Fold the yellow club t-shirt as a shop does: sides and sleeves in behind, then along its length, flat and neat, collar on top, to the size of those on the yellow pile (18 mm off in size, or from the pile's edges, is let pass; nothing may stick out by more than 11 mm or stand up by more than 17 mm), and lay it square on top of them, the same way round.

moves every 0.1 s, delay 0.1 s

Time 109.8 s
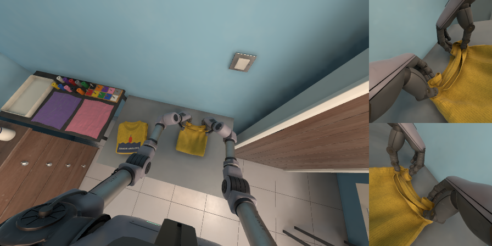C569 R538719325489599496471501596024t515527624i522566626m505567625r487567622l468567610e552643230 L505719333508599490432499427026t515474624i522432625m505432625r487432621l467432609e448645254

R503500510t500499500i500501500m500501500r500501500l500501500 L502500510501500500500r500499500l500499500
R503500511501500499500t500499500i500501500m500501500r500501500l500501500 L502500511502500500500
R502500511 L502500511
R502501508501500500500 L503500509501500499500
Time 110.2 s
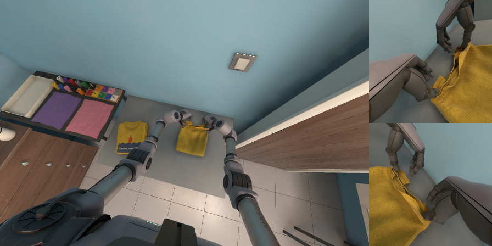C569 R539719330489599497471499596029t515525625i522569626m505569625r487569622l467570610e553640236 L506719338509599492432500427029t515475624i522431625m505431625r487431621l467430610e450642260

R502500507502500500500 L502500507t500501500l500499500
R502500505 L501500505502500500500
R500500504 L500500503
R501498502 L499498502
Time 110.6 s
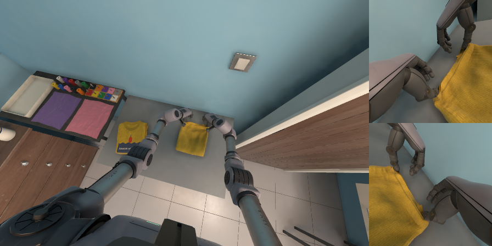C569 R540719333489599499471498596029t515525625i522569626m505569625r487569622l467570610e554638239 L507719340509599494432502427029t515475624i522431625m505431625r487431621l467430610e450641262

R502495500 L498495501
R503492499 L497492501
R503490498 L496490500
R505489499 L495489501
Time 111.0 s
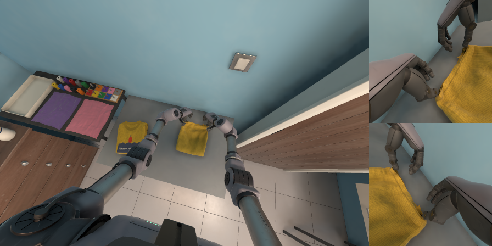C569 R541716333489599499471498596029t515525625i522569626m505569625r487569622l467570610e554639237 L506716341509599494432502427029t515476624i522431625m505431625r487431621l467430610e450641261

R505488499501500500500t500499500i500501500m500501500r500501500l500501500 L495489501t500501500i500498500m500498500r500498500l500499500
R505489497t500498500i500502500m500502500r500502500 L495488500
R504490494t500499500i500501500m500501500r500501500 L494490496501500499500t500502500l500499500
R504490489501500500500t500498500i500502500m500502500r500502500l500502500 L492491491t500502500i500498500m500499500r500499500l500498500
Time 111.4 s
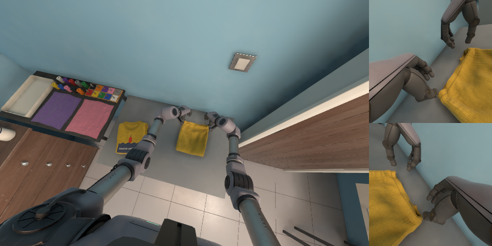C569 R543711332490599500471497596031t515524625i523570626m505570625r487571622l467571609e555641234 L504711341509599495432503427032t515476624i523429625m505429625r487429621l467429610e447643259

R503490485t500499500i500501500m500501500r500501500l500501500 L490490488501500499500m500499500r500499500
R503491481501500501500t500497500i500503500m500503500r500503500l499503500 L489490485t500502500i500498500m500498500r500498500l500498500
R503490480t500499500i500501500m500501500r500501500l500501500 L488490483500500499500
R504490476501500501500t500497500i500503500m500503500r500503500l499503500 L488490480501500499500t500503500i500498500m500497500r500497500l500498500
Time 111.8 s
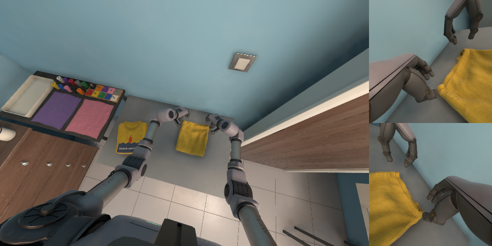C569 R544707325489599502471495596035t515522625i523572626m505572625r487573622l467573610e554645225 L499707336511599496432505427036t515478624i523427625m505428625r487427622l466427610e443647251

R503491476 L487491480m500498500r500498500
R502495485 L492494487500500499500
R500497497501500500500 Ll500499500
hold
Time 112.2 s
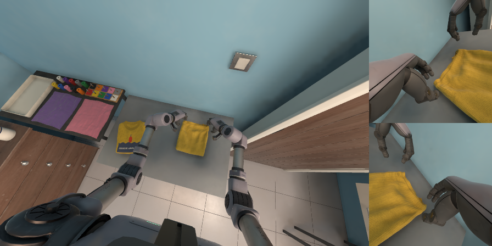C569 R545704317488599503471494595040t515520625i523575626m505575626r487575622l466575610e555649215 L495704329512599497432506427040t515481624i523426625m505426625r487425622l466425610e438650243

hold
R501500495 L502501498500502501500t500501500i500498500m500499500r500499500l500498500
R502499491 L504501496500504501500t500502500
R503499488 L505501494500505501500t500503500i500497500m500497500r500497500l499497500
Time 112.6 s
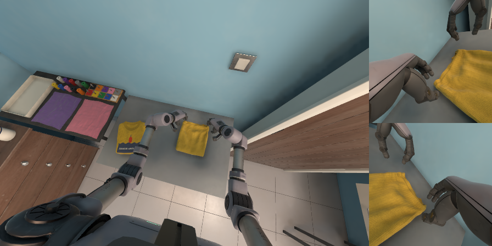C569 R546703316488599503471493595040t515520625i523575626m505575626r487575622l466575610e555650213 L496704328511599497430506429042t515481624i523424625m505425625r487425622l466424610e438650243

R503498487 L506501493501505501500t500502500i500499500m500499500r500499500l500499500
R503498485 L506501493501506501500t500504500i500496500m500496500r500496500l499496500
R504498484t500499500 L507502492501507500500t500501500i500499500m500499500r500499500l500499500
R503498483 L507502492501508501500t500504500i500496500m500496500r500496500l499496500
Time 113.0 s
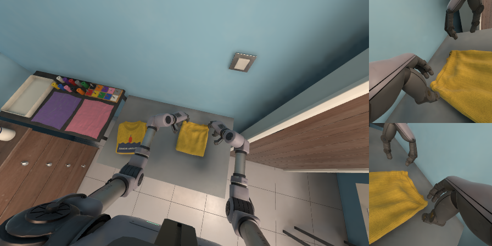C569 R547702310489599504471493595040t515519625i523575626m505575626r487575622l466575610e556651206 L498704325510599497424506436048t515485624i523421625m505422625r486422622l465420610e440650241

R503498482l500501500 L508502491500509501500t500501500i500499500m500499500r500499500l500499500
R504497481499499501500 L509501490500509501500t501504500i500496500m500496500r500495500l499496500
R505497480 L509501490501509501500t501501500i500499500m500499500r500499500l500499500
R505497479 L510502490501509501500t500504500i500496500m500496500r500496500l499497500
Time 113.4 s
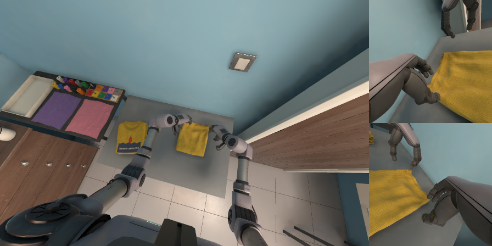C569 R549701302488599503470494595041t515519624i523575626m505575626r487575622l466576610e558652199 L502705321508600497416505446054t515488624i524419625m505419625r486418622l464417610e442650241

R504497478t500499500i500501500m500501500r500501500 L509502489501510502500t500501500i500499500m500499500r500499500l500500499
R504497478 L509502489501510502500t500504500i500496500m500496500r500496500l499497500
R505497478 L510502489501509501500t500501500i500499500m500499500r500499500l500499500
R505497478500499500500l500501500 L510502489500510501500t500505500i500496500m500496500r500496500l499496500
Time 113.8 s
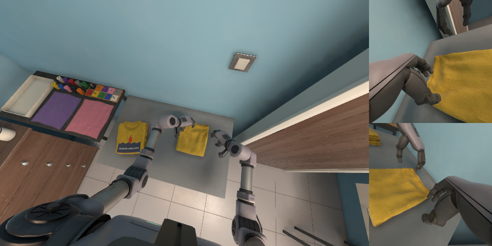C569 R550700292488599503470494595042t515518624i523575626m505576626r487576622l466576610e560652189 L506706317505600498409504459060t515490624i524416625m505416625r486415622l464415610e445650240

R505497479 L509502489500510501500t500502500i500499500m500499500r500499500l500499500
R504497480 L509501490501509501500t500505500i500496500m500496500r500496500l499497500
R504497480500500501500t500499500i500501500m500501500r500501500 L509502490501509502500t500501500i500499500m500498500r500499500l500499500
R504497480 L509502490501509502500t500504500i500495500m500495500r500495500l499497499
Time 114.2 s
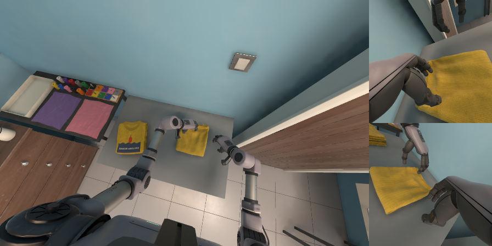C569 R552698283487599503470493595043t515518624i523576626m505576626r487576622l466577610e564651180 L510707312503600498404502473067t515494624i524413626m505412625r486412622l463412609e449650239

R504498481 L509501491501509501500t500502500i500498500m500498500r500498500l500499500
R503498483 L507501491501508501500t500505500i500495500m500496500r500495500l499496499
R503498483500499500500 L506501492500507501500t500502500i500499500m500499500r500499500l500499500
R503498485 L507501492500507501500t500505500i500496500m500495500r500496500l499497499
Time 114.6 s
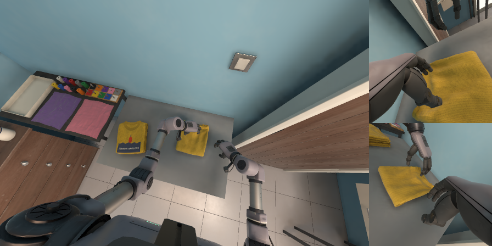C569 R553697276487599503469493595044t515517624i523576626m505577626r487577622l466577610e567649174 L513707309501600500401501483073t515497625i525409626m505409625r485409622l463409608e451650239

R503498487 L507501494500506501500t500502500i500498500m500498500r500498500l500498499
R502498488 L505501495501505501500t500505500i500495500m500495500r500495500l499496498
R502498490 L504501495501504500500t500507500i501493500m500493500r499493500l499494497
R502499494 L503501496500503500500t500509499i501492500m500490500r499491500l498493497
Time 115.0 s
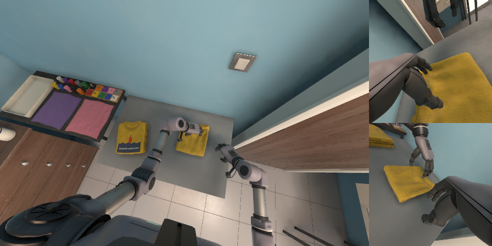C569 R555696270487599503469493595044t515517624i523576626m505577626r487577622l466577610e570646167 L515708306500600501400500492085t515504625i525403626m505403625r485403622l462405606e454650238

R501500498 L501500499t500509498i501494499m500490500r499492500l499494497
Li501495499r499494500l499496498
hold
hold
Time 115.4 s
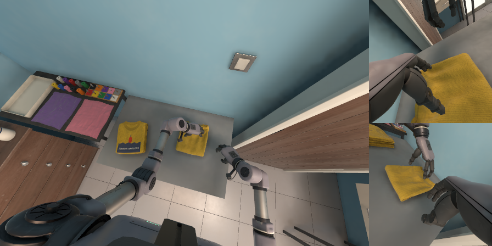C569 R555696269487599503469493595044t515517624i523576626m505577626r487577622l466577610e571646167 L515708305500600500400500494096t515512623i526397625m505394625r484394622l461400604e454649238

hold
L499500500
L498500500 B500500499
L497500500500499500500 B500499497
L496500500 B500499496
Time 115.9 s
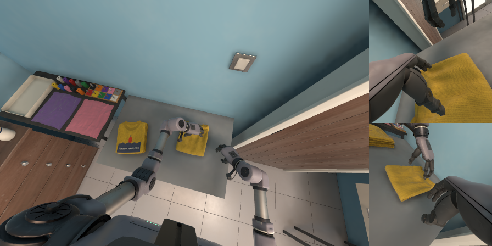C569 R555696269487599503469493595044t515517624i523576626m505577626r487577622l466577610e571646166 L515708305500600500400500494096t514512623i526395625m505394625r484394622l461400604e454650238

L496500500500499500500 B501499495
L494501501500499500500 B501499494
L492500502500498500500 B501499493
L491500501 B501498492
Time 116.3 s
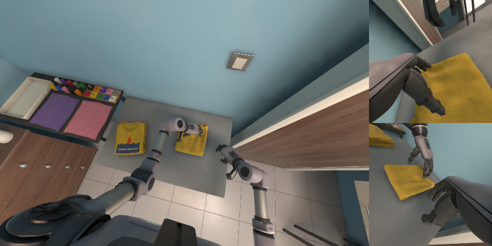C569 R555696269487599503469493595044t515517624i523576626m505577626r487577622l466577610e571646167 L514708306500600500400500492096t515512623i526395625m505394625r484394622l461400604e452650238

L490500500500498500500 B501498490
L490500501500498500500 B501498489
L488501501500498500500 B501498488
L486500502500497500500 B501497487
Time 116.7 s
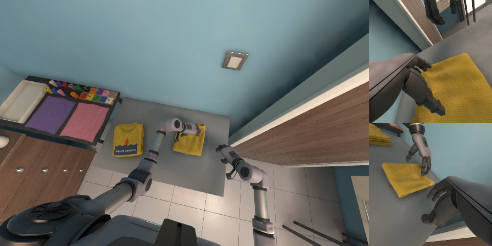C568 R556694275487599503470493595044t515517624i523576626m505577626r487577622l466577610e571644172 L510706312500600500401500490096t515512623i526395625m505394625r484394622l461400604e449649244

L486500501500497500500 B501497486
L486500500500497500500 B501497485
L484500500500497500500 B502497484
L483500501500497500500 B502496483
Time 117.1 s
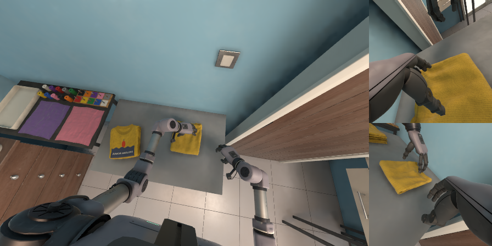C569 R558699273487599503470493595044t515517624i523576626m505577626r487577622l466577610e573649169 L506711310500600500401500485096t515512623i526395625m505394625r484394622l461400604e446654240

L482500501500496500500 B502496482
L481500500500496500500 B501496481
L480501499500496500500 B501496481
L480500500500496500500 B502496480
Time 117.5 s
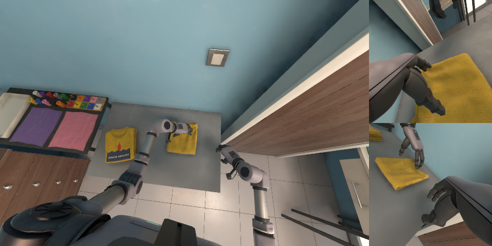C569 R552694271487599503469493595044t515517624i523576626m505577626r487577622l466577610e567643168 L491705309500600500402500479096t515512623i526395625m505394625r484394622l461400604e433649236

L480500500500496500500 B502496479
L478500500500496500500 B502496478
L477500498500496500500 B502495477
L477500497500495500500 B502495477
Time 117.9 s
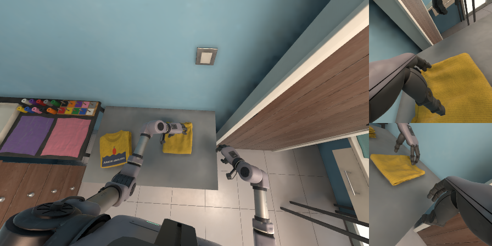C568 R558696271487599503470493595044t515517624i523576626m505577626r487577622l466577610e573645168 L489707309500600500403500474096t515512623i526395625m505394625r484394622l461400604e432651235

L478500498500495500500 B502495477
L476501497500495501500 B503495476
L476501497500496501500 B503495476
L476500496500495500500 B502495476
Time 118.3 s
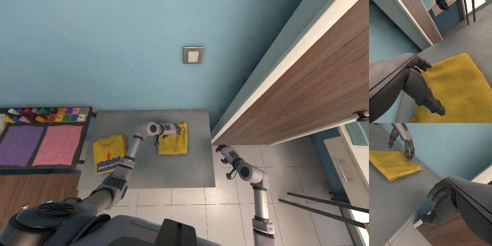C569 R557695272487599503470493595044t515517624i523576626m505577626r487577622l466577610e571645169 L478707310499600500405499467096t515512623i526395625m505394625r484394622l461400604e421649234

L476500495500495500500 B502495476
L475501494500495500500 B502495475
L476500496500495500500 B502495475
L475499495500495500500 B502495474
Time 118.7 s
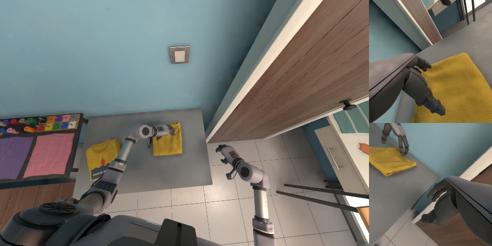C569 R556699269487599503470493595044t515517624i523576626m505577626r487577622l466577610e571648165 L466710304499600500408500460096t515512623i526395625m505394625r484394622l461400604e410651226

L475500493500495500500 B503495474
L476500493500495500500 B503495475
L477500493500495500500 B502495476
L476501492500495500500 B502495475
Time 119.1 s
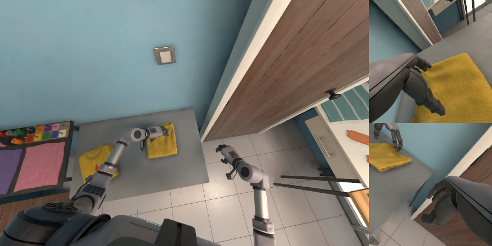C569 R560693270487599503470493595044t515517624i523576626m505577626r487577622l466577610e574643166 L460705303500600500411500454096t515512623i526395625m505394625r484394622l461400604e404641223

L477501492500495500500 B502495475
L476500492500495500500 B502495475
L477500492500496500500 B502495476
L477500490500496500500 B503495476
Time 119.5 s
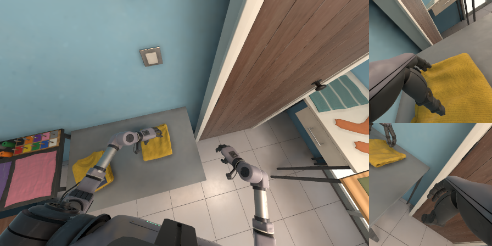C569 R559697266487599503470493595044t515517624i523576626m505577626r487577622l466577610e574647162 L448708295500600500415500447096t515512623i526395625m505394625r484394622l461400604e394640215

L479500491500495500500 B503495477
L480500492500495500500 B502495477
L480500491500496500500 B502495477
L480500490500496500500 B502496477
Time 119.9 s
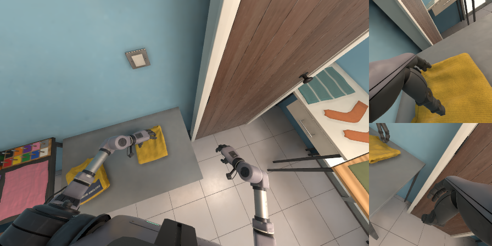C569 R553695268487599503471493595044t515517624i523576626m505577626r487577622l466577610e566645164 L433706295500600500419500442096t515512623i526395625m505394625r484394622l461400604e379632216

L481500491500496500500 B502496479
L482500491500496500500 B502496480
L482501490500496500500 B502496480
L484500490500496500500 B502496480
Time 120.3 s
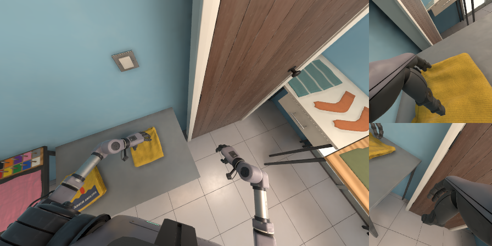C569 R558697271487599503470493595044t515517624i523576626m505577626r487577622l466577610e573647168 L430709292500600500423500436096t515512623i526395625m505394625r484394622l461400604e379628214

L484500490500496500500 B501496481
L485500491500497500500 B501496483
L486501491500497500500 B502497484
L487500492500497500500 B502497485
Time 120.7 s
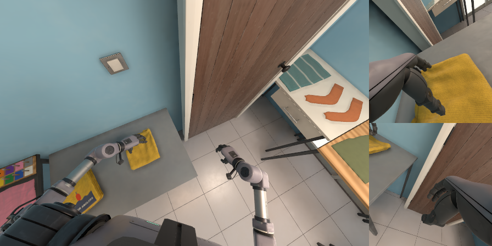C569 R556697275487599503468493594044t515517624i523576626m505577626r487577622l466577610e573646172 L421708290500600500428500431096t515512623i526395625m505394625r484394622l461400604e373621213

L488500493500497500500 B501497485
L489500493500497500500 B501497486
L490500493 B501498488
L490500494500498500500 B501498489
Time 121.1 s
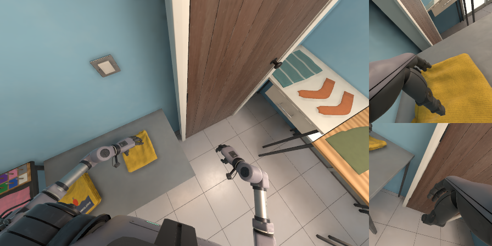C568 R558697273487599503469493595044t515517624i523576626m505577626r487577622l466577610e573646170 L418708286500600500430500428096t515512623i526395625m505394625r484394622l461400604e371617211

L491500494500498501500 B501498490
L493501494500498500500 B501498490
L494500496500498500500 B501498492
L494500496 B501498493
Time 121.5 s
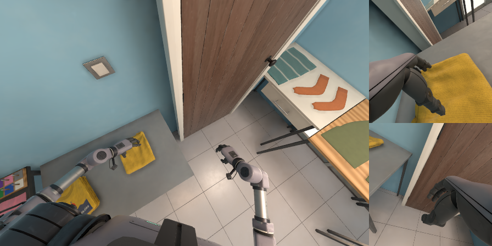C569 R559695270487599503469493595044t515517624i523576626m505577626r487577622l466577610e574644167 L415706281500600500432500427096t515512623i526395625m505394625r484394622l461400604e370612206

L495500496500499500500 B501499494
L497500497 B500499496
L497500498 B500499497
hold
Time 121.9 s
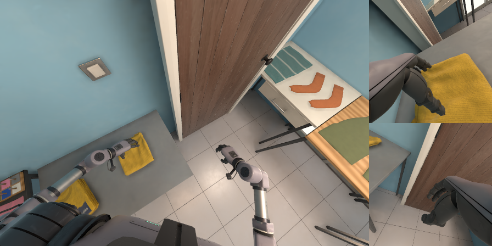C568 R557692275487599503467493594044t515517624i523576626m505577626r487577622l466577610e575641172 L412703282500600500434500425096t515512623i526395625m505394625r484394622l461400604e369608207

hold
hold
hold
hold
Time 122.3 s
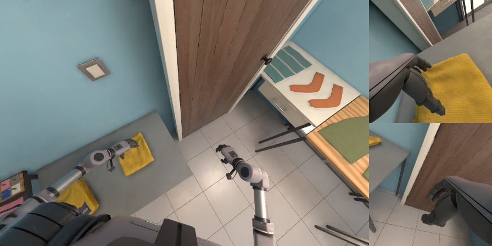C568 R557692275487599503467493594044t515517624i523576626m505577626r487577622l466577610e575641172 L411703282500600500434500425096t515512623i526395625m505394625r484394622l461400604e369608207

hold
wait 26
L500503500
L500506499500501500500
L500509499
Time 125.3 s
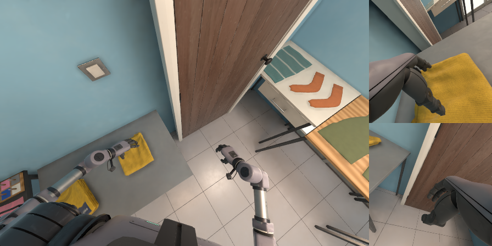C568 R557692275487599503467493594044t515517624i523576626m505577626r487577622l466577610e575641172 L412704282500600500434500425096t515512623i526395625m505394625r484394622l461400604e370609206

L500510499500501500500
L500511500500502500500
L500512499500502500500
L500513499
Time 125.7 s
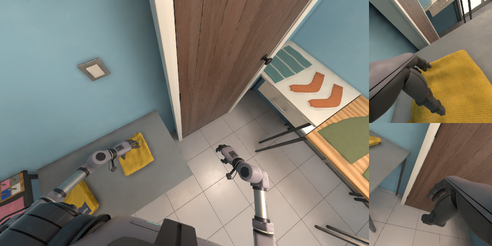C568 R557692275487599503467493594044t515517624i523576626m505577626r487577622l466577610e575641172 L412708281500600500432500426096t515512623i526395625m505394625r484394622l461400604e373613205

L500513499500501500500
L501511499500502500500
L501510499500502500500
L500509499500501500500
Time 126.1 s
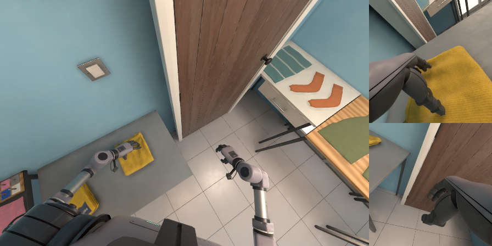C568 R557692275487599503467493594044t515517624i523576626m505577626r487577622l466577610e575641172 L412714281500600500430500428096t515512623i526395625m505394625r484394622l461400604e378619204

L500507500500501500500
L500504500
hold
hold
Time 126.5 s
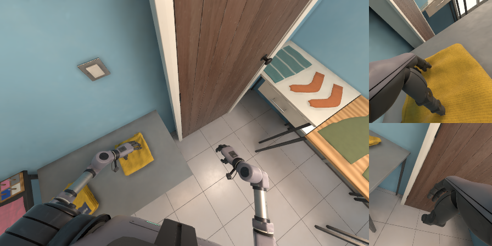C568 R557692275487599503467493594044t515517624i523576626m505577626r487577622l466577610e575641172 L412716281500600500430500429096t515512623i526395625m505394625r484394622l461400604e380621204

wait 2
L500501500
L500504500
L500505500
L500505500
L500505500
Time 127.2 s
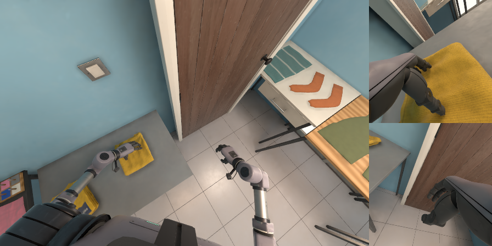C568 R557692275487599503467493594044t515517624i523576626m505577626r487577622l466577610e575641172 L412717281500600500430500429096t515512623i526395625m505394625r484394622l461400604e381622204

L500504500
L500503500
L500503500t501500500
hold
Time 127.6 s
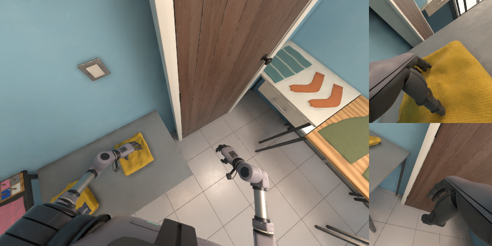C568 R557692275487599503467493594044t515517624i523576626m505577626r487577622l466577610e575641172 L412719281500600500430500429096t515513623i526395625m505394625r484394622l461400604e383623204

hold
Lt501499501i500499500
L500502500
hold
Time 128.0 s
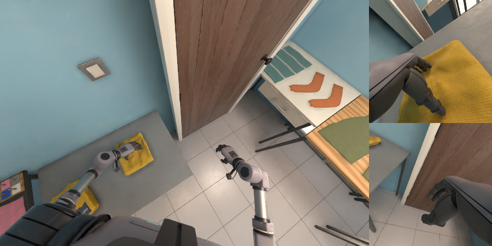C568 R557692275487599503467493594044t515517624i523576626m505577626r487577622l466577610e575641172 L412719281500600500430500429096t515513623i526395624m505394625r484394622l461400604e383623204

Li500499500
Lt500499500
hold
hold
hold
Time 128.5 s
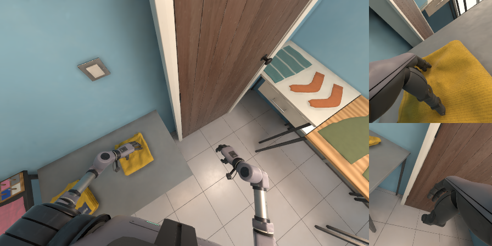C568 R557692275487599503467493594044t515517624i523576626m505577626r487577622l466577610e575641172 L412719281500600500430500429096t515512623i526395625m505394625r484394622l461400604e383623204

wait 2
L499502498500503500500
L499502497500507500500i500498499
L499502497500509500500
L499503496499511501500t499500500
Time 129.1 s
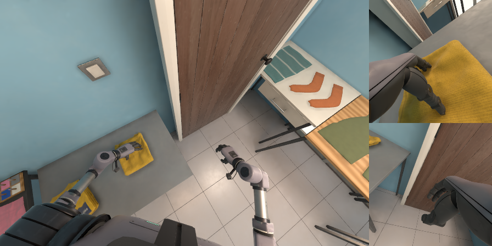C568 R557692275487599503467493594044t515517624i523576626m505577626r487577622l466577610e575641172 L412719281501600501426501433096t516512623i526395624m505393625r484394622l461400604e383624205

L499503496499512501500
L498502495500512500500
L499502494500512500500
L499503494499513500500t499500499
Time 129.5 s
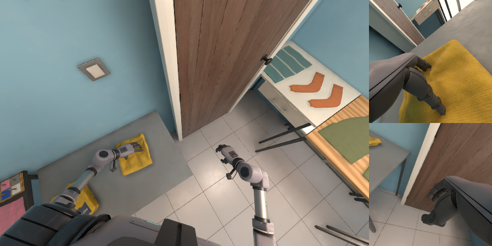C568 R557692275487599503467493594044t515517624i523576626m505577626r487577622l466577610e575641172 L411719279501600501416501446096t516512623i526395625m505393625r484394622l461400604e382624207

L498503495499513501500t499502499
L498502495499513501500t498503498
L498502495499512500500t498504498
L498503495500511500500
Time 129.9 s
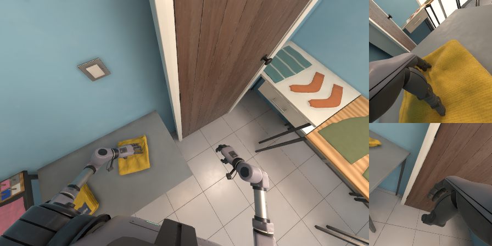C568 R557692275487599503467493594044t515517624i523576626m505577626r487577622l466577610e575641172 L411720278500600500408501462096t515514622i526395625m505393625r484394622l461400604e382624210

L499503496500510501500t499501499
L499502496499509501500i500497499
L499502496499506501500m500501501
hold
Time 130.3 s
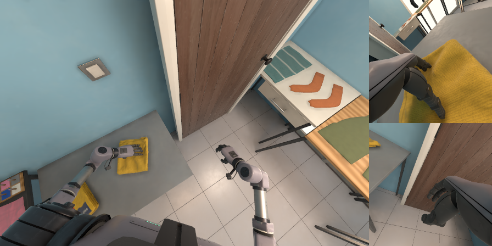C568 R557692275487599503467493594044t515517624i523576626m505577626r487577622l466577610e575641172 L411720277501600501403501474096t514516620i526394624m505393625r484394622l461400604e382625211

Lt500501500
Lt501500500i500501500
hold
Lt501500500i500501500
